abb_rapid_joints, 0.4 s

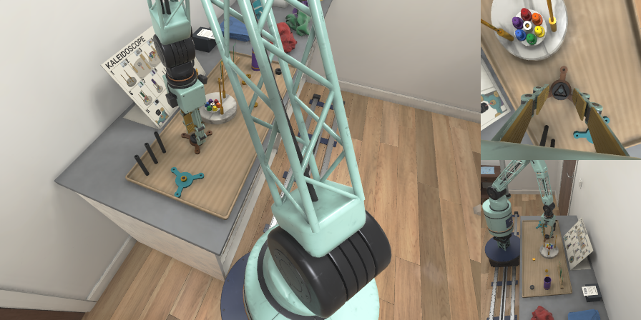R joints 6 36 128 0 16 84, 617 -58 51, 0 0 -100, -100 -1 0, 66. Torso joints 79. Base. Camera 37 166 718, 46 -35 -82, -61 -79 0
MoveAbsJ [5.6,35.8,128.0,-0.3,16.3,84.3], vmax, fine, tool0;
g_MoveTo 65.9;
Set_torso [79.5];
Set_base [0.0,0.0,0.0];

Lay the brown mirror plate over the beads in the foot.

MoveAbsJ [5.6,36.6,128.2,-0.3,15.1,84.4], vmax, fine, tool0;
Set_base [-0.2,0.0,0.0];
